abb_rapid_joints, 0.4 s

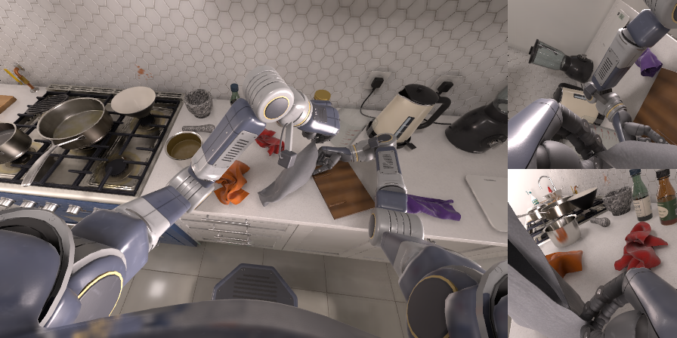R joints 27 45 -20 36 75 -104 -40, 487 -171 509, -62 58 -53, 67 74 2, 0, tips 16 44 122, 23 54 124, 6 53 123, -10 43 56, -22 42 51. L joints -9 51 -34 101 36 -89 -29, 457 -118 717, 42 -7 -90, -8 99 -11, 0, tips 14 -45 122, 23 -53 125, 6 -54 124, -10 -43 56, -22 -42 50. Torso joints 724. Base. Head 6 57. Camera 104 5 1095, 54 5 -84, 10 -100 0
T_ROB_R: MoveAbsJ [26.8,44.6,-19.5,36.4,75.4,-104.3,-40.5], vmax, fine, tool0;
T_ROB_R: g_MoveTo 0.0;
T_ROB_R: Set_thumb [16.1,44.1,121.7];
T_ROB_R: Set_index [23.3,54.4,124.1];
T_ROB_R: Set_middle [5.7,53.1,123.1];
T_ROB_R: Set_ring [-10.0,43.1,55.9];
T_ROB_R: Set_little [-21.8,41.6,51.0];
T_ROB_L: MoveAbsJ [-8.9,50.6,-33.9,100.7,36.3,-89.2,-29.5], vmax, fine, tool0;
T_ROB_L: g_MoveTo 0.0;
T_ROB_L: Set_thumb [14.1,-45.2,122.2];
T_ROB_L: Set_index [23.4,-52.6,124.8];
T_ROB_L: Set_middle [6.4,-53.7,124.1];
T_ROB_L: Set_ring [-9.7,-43.0,55.8];
T_ROB_L: Set_little [-21.8,-42.1,50.5];
Set_torso [724.3];
Set_base [0.0,0.0,0.0];
Set_head [5.6,57.3];

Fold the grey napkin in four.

T_ROB_R: MoveAbsJ [27.2,42.7,-19.3,46.3,74.9,-103.1,-41.8], vmax, fine, tool0;
T_ROB_R: Set_thumb [17.6,56.9,115.8];
T_ROB_R: Set_index [21.4,47.4,121.1];
T_ROB_R: Set_middle [5.4,47.5,120.2];
T_ROB_R: Set_ring [-10.2,43.4,55.6];
T_ROB_R: Set_little [-21.2,40.9,51.2];
T_ROB_L: MoveAbsJ [-10.4,46.3,-33.4,108.0,28.4,-89.7,-16.6], vmax, fine, tool0;
T_ROB_L: Set_thumb [17.2,-60.3,115.4];
T_ROB_L: Set_index [21.9,-44.3,120.9];
T_ROB_L: Set_middle [5.4,-46.4,120.5];
T_ROB_L: Set_ring [-9.8,-43.2,55.7];
T_ROB_L: Set_little [-21.5,-42.1,50.4];
